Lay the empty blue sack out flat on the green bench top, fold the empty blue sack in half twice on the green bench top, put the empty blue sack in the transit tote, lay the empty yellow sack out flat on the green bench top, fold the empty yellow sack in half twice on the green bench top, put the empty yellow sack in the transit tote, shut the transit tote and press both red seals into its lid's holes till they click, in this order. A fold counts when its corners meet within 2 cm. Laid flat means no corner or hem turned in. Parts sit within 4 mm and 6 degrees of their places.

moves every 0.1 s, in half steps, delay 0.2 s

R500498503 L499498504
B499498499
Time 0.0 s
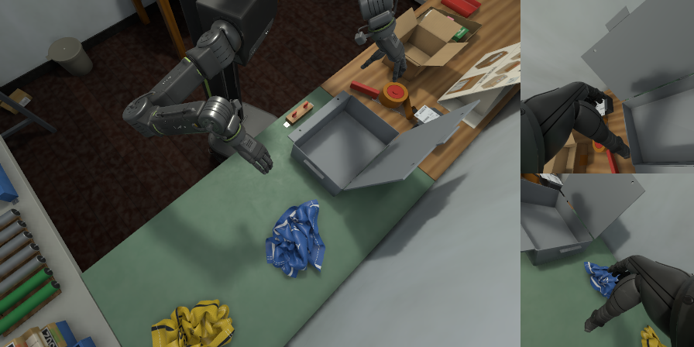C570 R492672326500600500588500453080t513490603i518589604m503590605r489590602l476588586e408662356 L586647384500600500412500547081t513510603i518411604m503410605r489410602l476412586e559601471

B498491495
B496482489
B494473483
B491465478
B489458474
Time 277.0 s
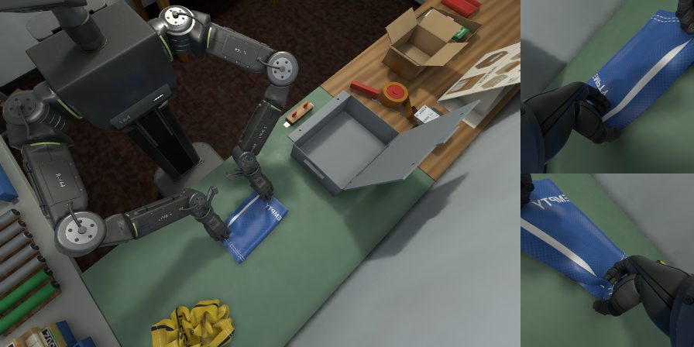C570 R459734283496600504567505426039t513515605i518567605m504567605r489564602l477566592e391646267 L494734316496600504434495575040t513485604i518433605m504433604r489436602l477434591e512645385

Rm499499501 L494502506m500502501
Ri500498500m500498500 Li500502500m500503501
Ri500497500m500496500 Li500503500
R496504501i500496500m500496500 Li500503500m499503500
Ri500496500m500496500 Li500503500
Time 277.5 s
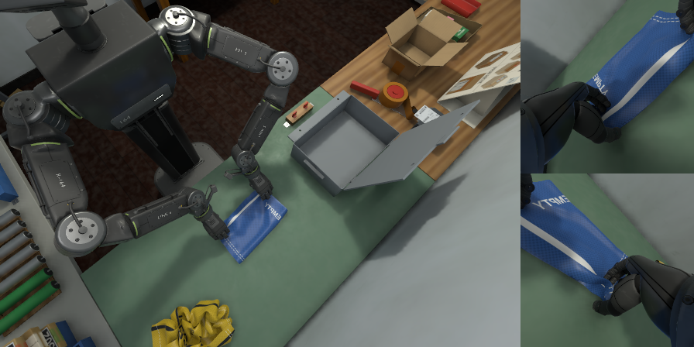C570 R459734283497600502567504425040t513515605i517568606m503568605r489564602l477566592e391646267 L494734317497600503434496575039t513485604i518433605m504434605r489436602l477434591e512646386

Ri500496500 Li500503500m500502500
Rm500497501 Lm500502500
hold
Ri501498499m500498500
Rt500501500i501498500m500498500r500498500l500499500 Lt500498500i500502500m500501500r500502500l500502500
R499492501497500497500r500499500l500498500 L499490501496500496500t500496500m500502500r500507500l500507500e501494499
R500478500493500493500 L499476501491500492500t500499500i500501500m501500500r500501500l500501500
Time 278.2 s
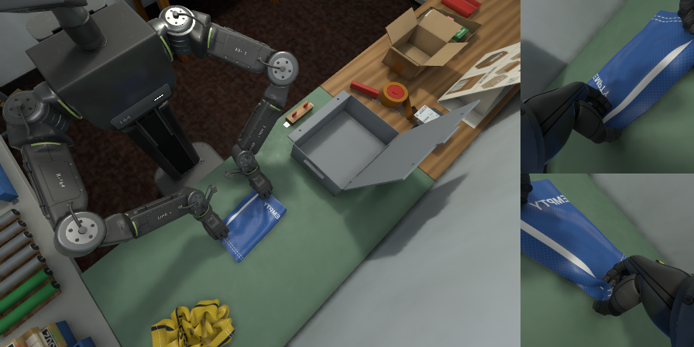C570 R458734283497600502567504425035t513515605i517563605m503563606r489564602l477566592e391646267 L494734317497600503434496575035t513485604i518437605m503437605r489436602l477434591e512646386

R501466499488500489500i500499500l500499500 L499464501487500488500
R501460499486500486500m500501500 L497460500486500486500m500499500
R500468500i499500500 L497468500l500499500
Ri500501500
Ri500501500
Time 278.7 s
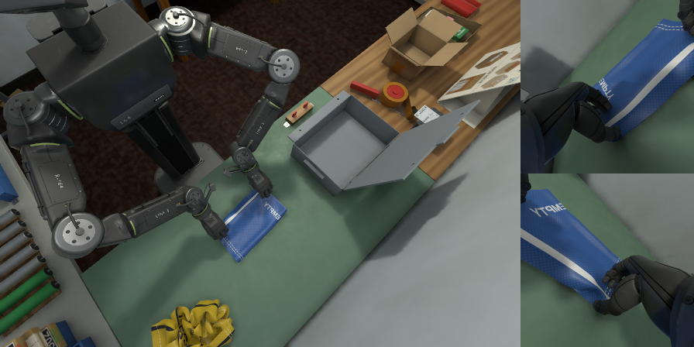C570 R459730283502600498567497425033t513516605i518561605m503561606r490563602l477564592e390645266 L494730317502600498434503575033t513484604i518438605m504438605r489437603l477436591e513644387

hold
hold
hold
R501516499497500497500 L499516499496500496500
R503532494494500494500e507524510 L500534494494500494500
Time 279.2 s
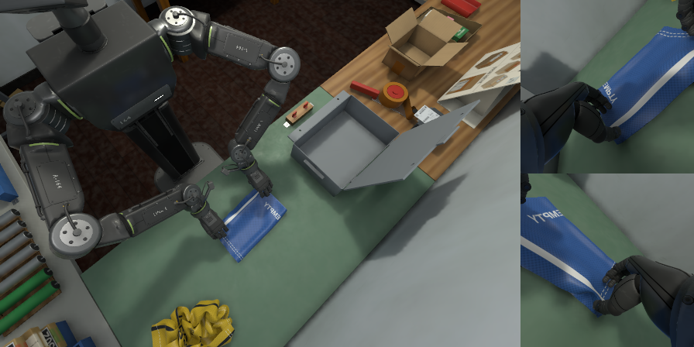C570 R459728283504600495566493426033t513516605i518562605m503562606r490563602l477564592e390644266 L494728316505600495434506575033t513484604i518438605m503438605r489437603l477436591e513644388

R503548494494500494500e512534514 L500548494494498494500
R501550496 L500550497
R500538500 L497536500
L499520501
Rt500501500
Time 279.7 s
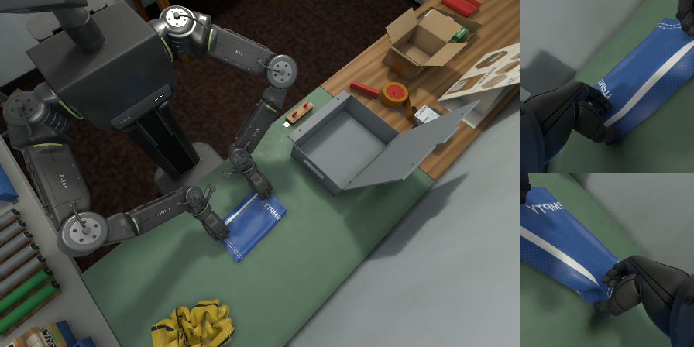C570 R460735282507599492566490426033t513516605i518562605m503562605r490563602l477564592e391648267 L494735315507599493433510574033t512484604i518438605m503438605r489437603l477436591e511649387

Lt501501501
Rt501499500 Lt501502501
Lm500501500
R500512497t501505500i500494500m500494500r500494500l500495500 Lt501496501i500505500m500505500r500506500l500506500
R501510496499500499500t501510501i500489500m500489500r500489500l500490500 L501510499499500499500t501491500i500511500m500511500r500511500l500511500
R501508496497500497500t501510499i500494499m500497500r500495500l500495500 L504510499497500497500t501494500i500503500m500501500r500505500l500505500
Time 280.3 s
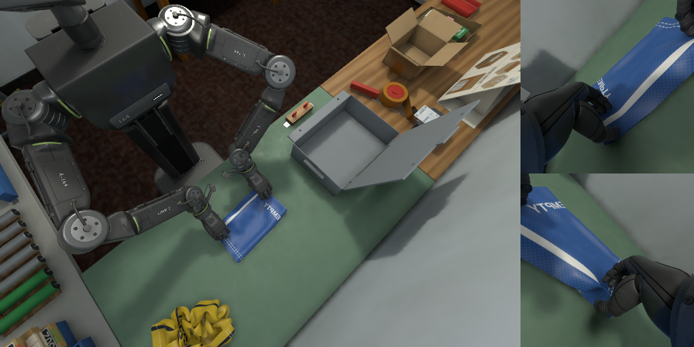C570 R460735282507599492566489426033t512517604i518563605m503563605r490563602l477564592e391649268 L494735315507599492433510574033t512483604i518438605m503437605r489437603l477436591e511650386

R501508496496500496500t502523493i499487496m501494498r500496500l500495500 L506510497496500496500t502481495i500509498m500505499r500504499l500504500
R501510496496500496500t504532486i499482494m501490497r500496500l500495500 L506510497494500494500t504470488i499514495m501507497r500503499l500503500
R501508496494500494500 L503508497493500493500t504470487i499516494m501509497r500504500e497508497
R500506497496500496500t502517492i500488496 L501504499494500494500t503482491m500507498r500504500l500503500
R500506497496500496500t502515493i500488496m500495499r500497500l500497500 L500502500496500496500t502486493i500511496m500504499r500503500l500503500
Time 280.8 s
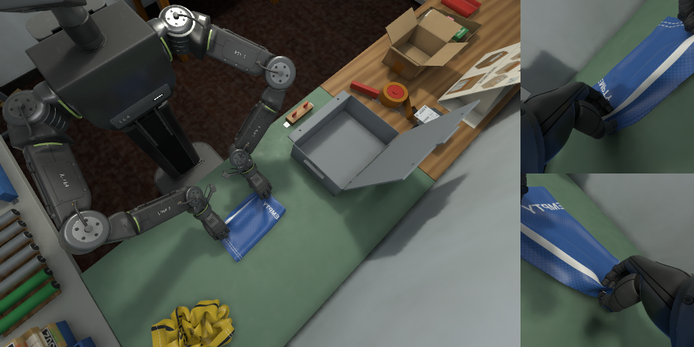C570 R460735281508599490566487426012t513530602i517554604m503556604r489555602l477556592e391650268 L495735315508599491433512574014t513472603i518446605m503444605r489445602l477444592e511651386

Rt502514493m500495499r500497500 L501502499r500503500
Rt501512495i499489497r500496500l500497500 Lt502487494m500503500r500503500l500503500
Rt501508497i499491498m500496500 Lt501489495i499511497
Rt500505499i500493498m500497500r500497499l500498500 Lt501492497i499510498m500502500r500502500l500502500
Rt500502500i500495499m500498500r500497499l500498500 Lt500495498i499508498r500502500l500502500
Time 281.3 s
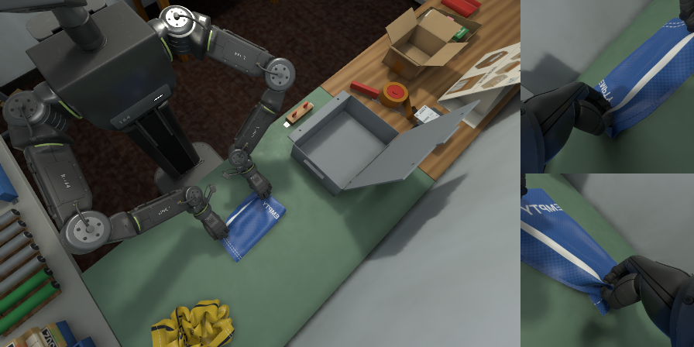C570 R461735281512598487566483427000t514538600i517549604m504550603r489549603l476550592e391651268 L495736314511599488434517573000t514460599i518450603m504451603r489451602l477449592e510651386

Rt500500501i500496499m500499500l500498500 Lt500498500i500506499m500501501r500502500l500502500
Rt499498501i500498499 Lt500501501i500504499m500500501
Rt499497502i500499500m500500501r500498500 Lt500503502i500503500m500499501r500501500
R499506499t500500501i500497499 L500502500t500500501i500504499m500501500r500501500l500502500
R500502497t500503499i500496499m500499500 L501498499t500498500i500504499r500501500
R501500496t500504499l500499500 L503496497t500497499i500504499r500501500
R501498496i500496499r500498500 L503494497r500501500
Rm500499500 Li500504499
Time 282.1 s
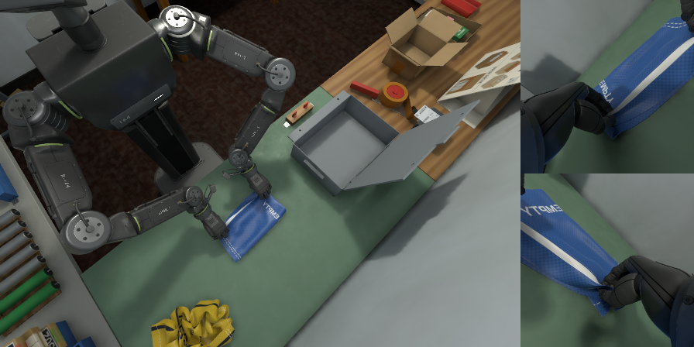C570 R461735281512598487566482427000t513535603i517548605m504548604r489545602l476547592e391651268 L495735314511599487434517573000t514464602i517452605m504452604r489454602l476453592e510651386

R499498499 Lt500496499
Ri500496499m500498500l501499500
Rt500505498 Lm500501500r500501500
Li499505499l500501500
Rr500499500l500499500
R500496500i499496499 L499496501m500501500r500501500
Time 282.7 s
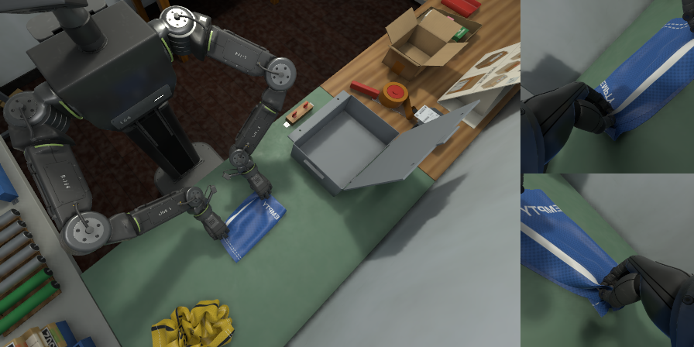C570 R462735280511599487566483427000t513535603i518547605m504547604r489544603l477545592e391651268 L496735314511599488434516573000t514464603i518452605m503453604r489456602l476454592e511651386

R500478500503500503500 L501478499503500503500t500495498i500505498l501501500
R501456499507500507500e500460489 L503456497507500507500m500502500r500501500
R501438499512500511500e500444486 L506438494510500510500i500505498
R501432499513500512500i500496498e495440485 L506430494512500511500
R501446499m500499500e498454490 L503446494
L500466497506500506500
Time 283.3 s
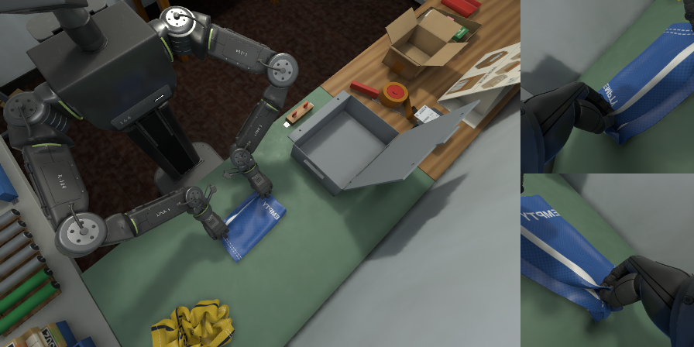C570 R462730280509599490566487426000t513536603i517546605m504546604r489543603l477544592e391646266 L496730313508599491433513574000t513464603i518453605m503454605r489457602l477456592e512646387

Lt500494498
hold
hold
Lm500501499
L499500501l500501500
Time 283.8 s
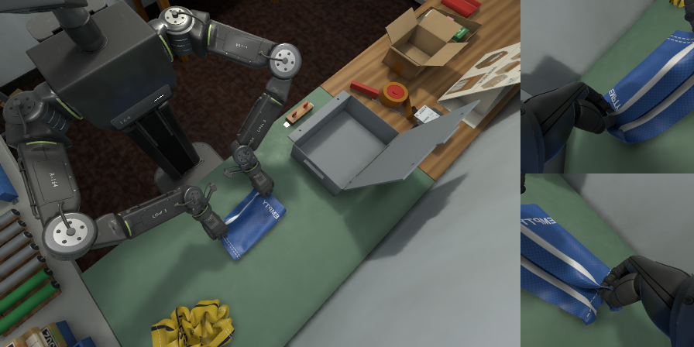C570 R462723279505600494567493426000t513536602i517546605m504546604r489543603l477544592e390640265 L497723313505600495433507574000t513464603i518453605m503454605r489457602l477456592e513641387

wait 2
R499500499 L500498500
R499500496 L501498496 B498501500
R501498493 L503498491 B496501500
R504498490 L504498490 B494501500
R507496487 L504498487 B493502500
R508498480 L507498481 B491502500
R511500477 L511500477e495494479 B490503500
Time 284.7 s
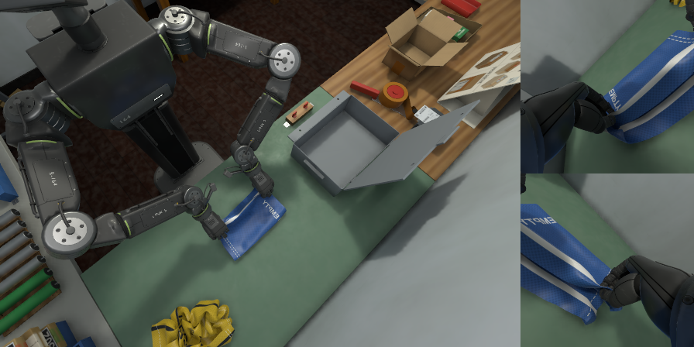C570 R462723279505600494567493426000t513536602i517546605m504546604r489543603l477544592e389640266 L497723312504600495433507574000t513464603i518452605m503454604r489457602l477457592e512641388

R512500473 L514500474 B488503500
R514500471 L514498471 B487503500
R515498470 L515498470 B486503501
R515498467 L516496466 B485504501
R518498464 L518498464 B484504500
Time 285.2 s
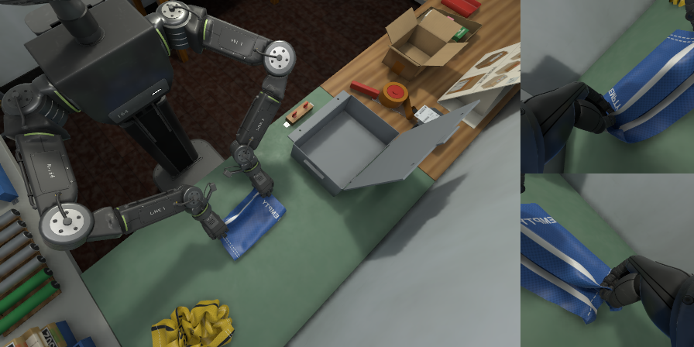C570 R462723280504600494567493426000t513536602i517546605m504546604r489543603l477544592e387640271 L497723313504600495433507574000t513464603i518452605m503454604r489457602l477457592e509640390

R519498463e509494503 L519498463 B484504500
R521498461 L518498461 B484504500
R519498460 L519498460 B483504500
R519498460 L519498460e487500465 B483504500
R518498461 L521498461e487498468 B483504500
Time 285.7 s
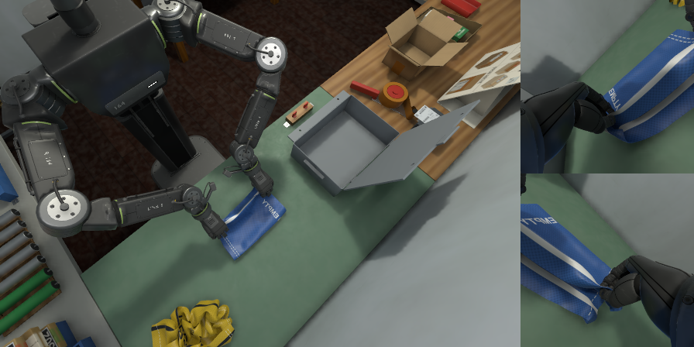C570 R462723280505600494567493426000t513536602i517546605m504546604r489543603l477544592e384639279 L497723313504600495433507574000t513464603i518452605m503454604r489457602l477457592e504640392

R518498461 L521498461499502499500e485498463 B484505500
R518500461 L519498463e487500471 B484504500
R519498463 L518498464 B485504501
R518498464 L518498467 B485503501
R515498467 L515498467 B487504500
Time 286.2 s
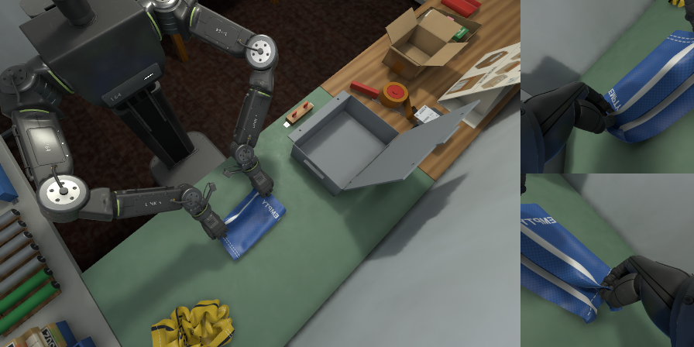C570 R462723280504600495567493426000t513536602i517546605m504546604r489543603l477544592e382639287 L497723313505600495433507574000t513464603i518452605m503454604r489457602l477457592e497640394

R514498471 L514498471 B488503500
R512498476 L512498473 B489503500
R512500479 L512498479 B490502500
R508498483 L510498481 B492502500
R505498486 L505498486 B494501500
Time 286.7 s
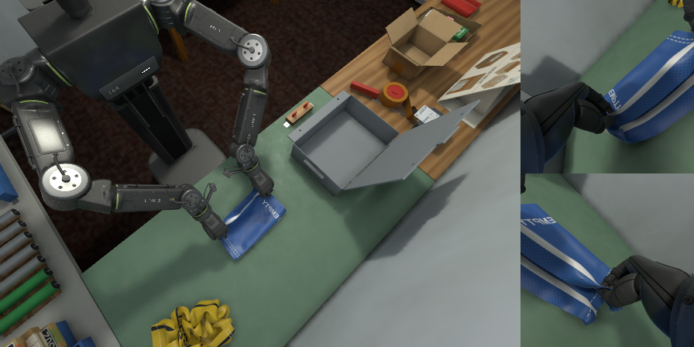C570 R462723279504600495567493426000t513536602i517546605m504546604r489543603l477544592e380640294 L497723312505600495434507574000t513464603i518452605m503454604r489457602l477457592e491641396

R505498489 L505500489 B496501500
hold
hold
L500498500
hold
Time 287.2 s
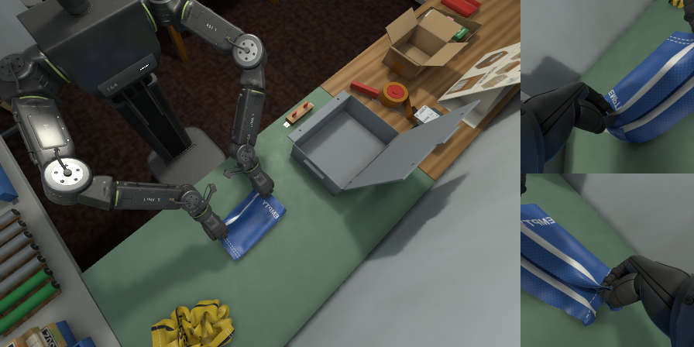C570 R462723279505600494567493426000t513536602i517546605m504546604r489543603l477544592e380640298 L497723312505600495434507574000t513464603i518452605m503454604r489457602l477457592e489642396

hold
hold
hold
R494516509 L494516509
R488534516501500501500 L489534514501500501500
R483548523 L486548520
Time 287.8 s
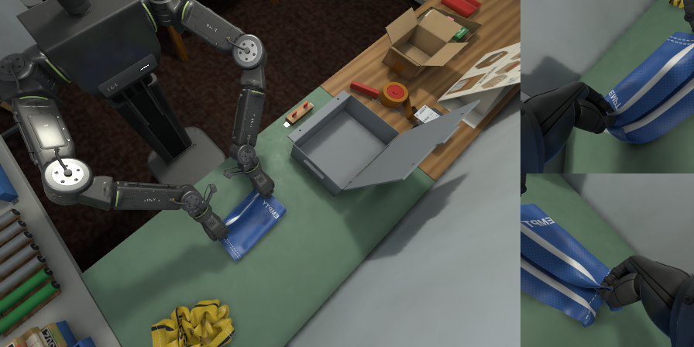C570 R462723278505600494567493426000t513536602i517546605m504546604r489543603l477544592e380640298 L497723312505600494434507574000t513464603i518452605m503454604r489457602l477457592e489642396

R483550523503500503500 L486550520503500503500
R488536519 L490536516
L493520510
hold
hold
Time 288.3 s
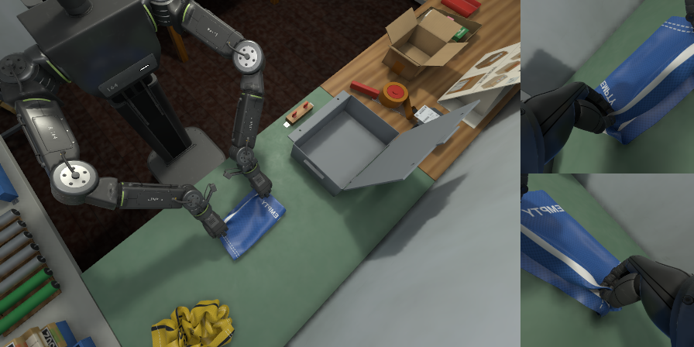C570 R460731282503600496567495426000t513536602i517546605m504546605r489543603l477544592e380646299 L495731315503600496433505574000t513464603i518452605m503454604r489457602l477457592e488647397

hold
R497500503i500496499 L497500503t500495498l500499500
R497500503501500501500t501498500i500501500m500504500r500505500l499505501 L496500504501500501500t500501500i500500499m500496501r500495501l498494501
R496500504503500503500t500486502i500511501m500512501r500512500l499511501 L496500504503500503500t499514502i500490501m500488501r500488501l498488501
R496500504t500478502i500518501m500518501r500522500l499519500 L496500504t499522502i500483501m500482501r500479500l499481501
R494500506504500501500t500480502i500517501r501516500l500515500 L496498504503500503500t500521501i500484500m500485500l500484500
R494500506504500501500i500510500m500509500 L494498506503500503500t500513500i500490500m500490500r501490499
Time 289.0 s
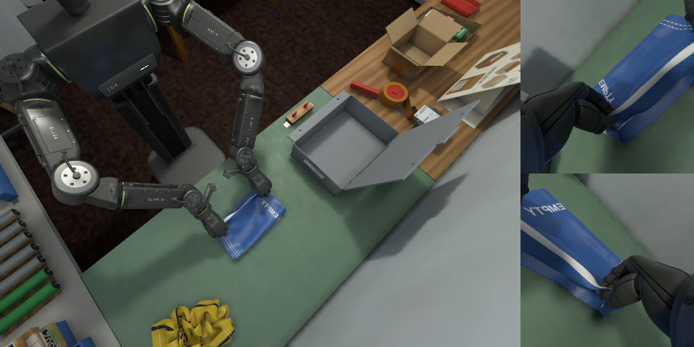C570 R460732282503600496567495426000t513535602i517547605m504548604r489545603l476547593e380646299 L495732315503600496433505574000t513465603i518452605m503452605r489455603l476453592e488647397

Rr500505499l501507499 L494498506m500496500r500494499l501493499
R494498503503500503500 L494498506503500503500r500497500
R494496503 L496496504
R494490503503500503500r500501500 L496490504503500503500
R496474504e503478497 L496474504e506478497
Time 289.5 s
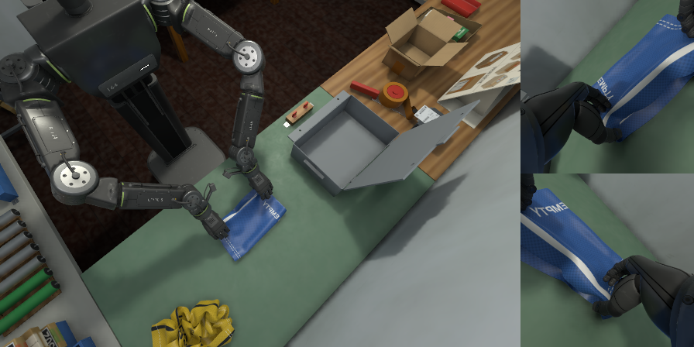C570 R459732283502600499567498426039t513513605i517565606m503565605r489565602l476566592e380646299 L494732316501600498433502575040t513487604i518434606m503435605r489435602l476433592e488647397

R497460503 L497462503
R497464503 L497464503
hold
hold
hold
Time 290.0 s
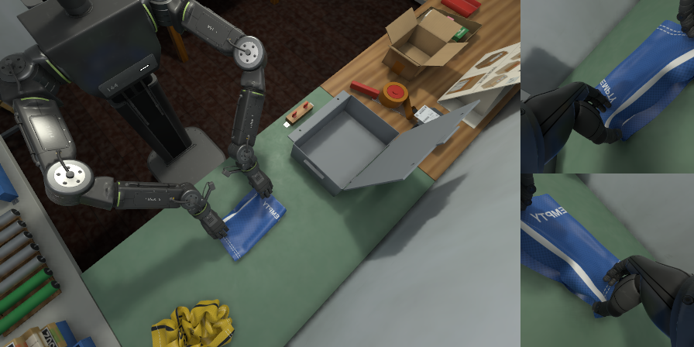C570 R459728284501600500567500426039t513513605i517565606m503565605r489566602l477568592e379642297 L494728316500600500433500574041t513487604i518434606m503434605r489434602l476432592e489643397

hold
R516516504493500496500 L491518489493500493500
R531534505487500490500 L484536479488500489500
R531548505487500490500 L483548478488500489500
R517546505 L486548489
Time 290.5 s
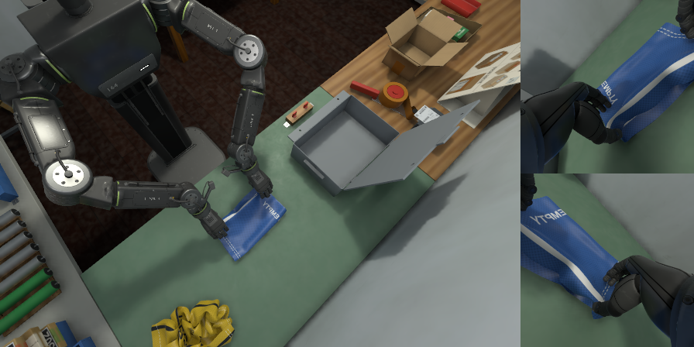C570 R460728284501600499567498426039t513513605i517565606m503565605r489566602l477568592e380641297 L493728315501600498433502575040t513487604i518434606m503434605r489434602l476432592e489643397

R492534517 L480536509
R472520534e487512496 L469520529e500514508
R457508547e476502488 L457508545e512502520
R449506556e473500485 L451504553
R446506556e470500485 L450504555i500501499
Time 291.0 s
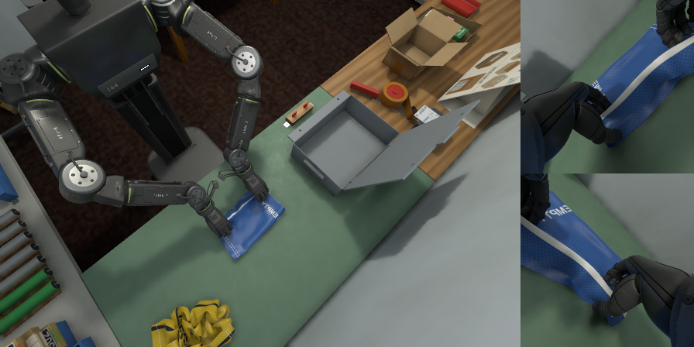C570 R461735286505600494567492426040t513513605i517566606m503566605r489566602l477568592e382649300 L490735315505600494433508574041t513487604i518434606m503434605r489434602l476432592e486650396

R447504558e471500486 L450504555
R446504556e473502488 L449504556
R446504559e474504489 L447504558m500501500
R444504558m500498500e476506491 L449504559
R444504558i501498499e477508492 L447504558
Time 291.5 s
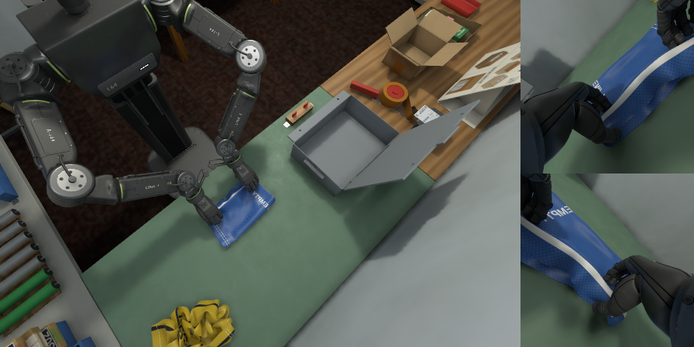C570 R452735296506600493567491426040t513513605i517567606m503567605r489566602l477568592e376648297 L481735324506600494433508574039t513486604i518435605m503434605r489434602l476432592e489650401

R444504558e479508493 L450504557
R446504559t500499499e480510495 L449504556
R446504559e486510497 L449504556t500502501
R446504559e486510497 L449504556m500502500
R444504558e484514499 L447504558
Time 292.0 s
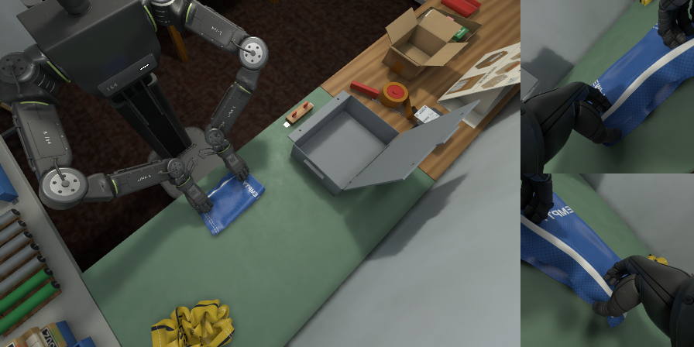C570 R442735307505600493567491426039t513514605i518565605m503566605r489566602l477568592e371649296 L472735335505600494434508574039t513486604i518435605m503434605r489434602l476432592e491651406

R444504558e484516499 L449504559t500503500
R444504558t500500501e486518500 L449504559t500504500
R447502555i500499501e490516502 L453504555
R461502540 L464504540t500504500
Ri499499501 Lt500500499
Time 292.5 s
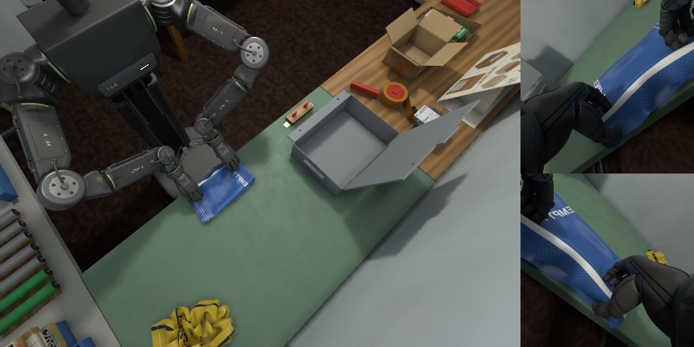C570 R431735319505600493567491426040t513512604i518565605m504566605r489566602l477568592e368652295 L461735347505600494434508574040t513487605i518435605m503435605r489434602l476432592e492653409

R489504512
Lt500498500m501501500
hold
hold
Ri500498499
Li500499501
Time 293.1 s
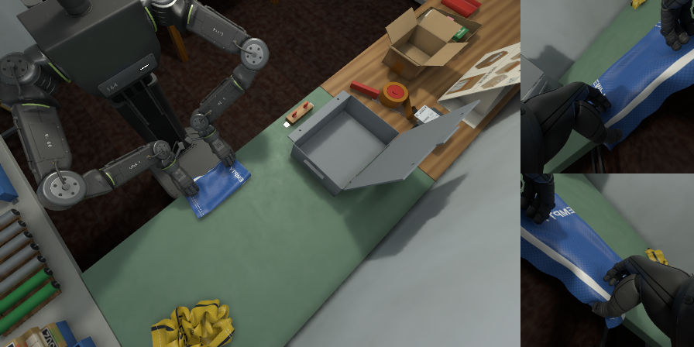C570 R428735323505600494567492426040t513513605i517566605m503566605r489566602l477568592e367653295 L458735351505600494434508574040t513487605i518435605m504434605r489434602l476432592e492655411

Lm500501501
Lr500500499
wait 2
Lm500501500
L497504503r500500501e495532528
Le490562560
Le480588584
Ri501499501m500500501 Le468596591
Le458598590
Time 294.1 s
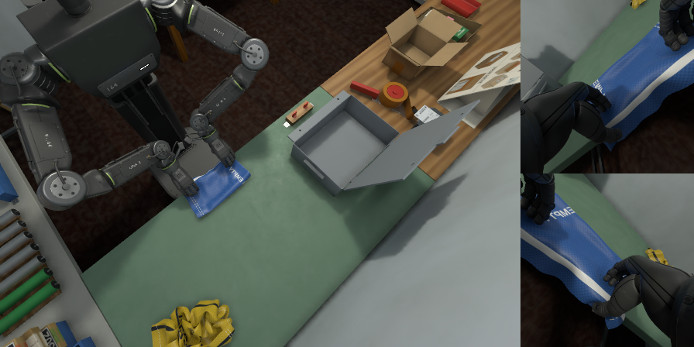C570 R428735323505600494567492426040t513512605i517565605m503565605r489566602l477568592e367653296 L457735351505600494433508574040t513487605i518434606m504434605r489434602l476432592e491658414

Li500500499m500501500e445596586
Le436594580
Le425590575
Le415588568
Ri500499499 Le402584561
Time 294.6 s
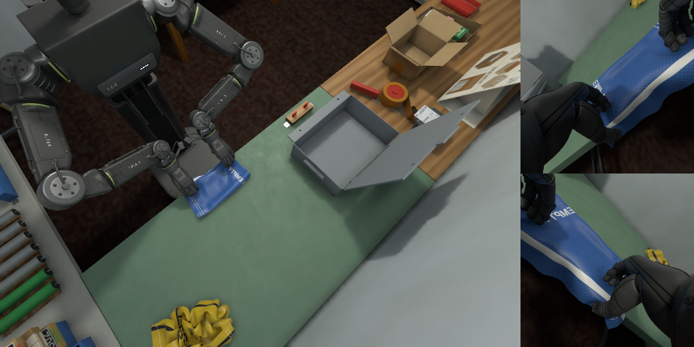C570 R428735324505600494567492426040t513512605i518565606m503566606r489566602l477568592e367653296 L457735351505600494434507574040t513487605i517434605m503434605r489434602l476432592e484677431

Li500500501e391582553
Le378578546
L500504503m500501501r500500499e366572538
Rm500501500 L501504504e358564527
R499504501e473528502 Le384546516
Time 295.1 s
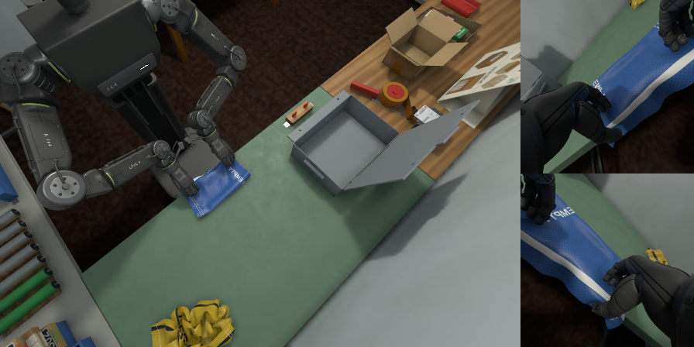C570 R428735324505600494567492426040t513512605i518565605m503565605r489566602l477568592e367653296 L457735350505600494434507574040t513487605i517434605m503435605r489434602l476432592e465693443

Ri500500501e441562510
Ri500500501e413590519 Lr500500501
R497504500501500499500e404600530 Lm499500500
R499504499i500499500e406604543
Re412602557
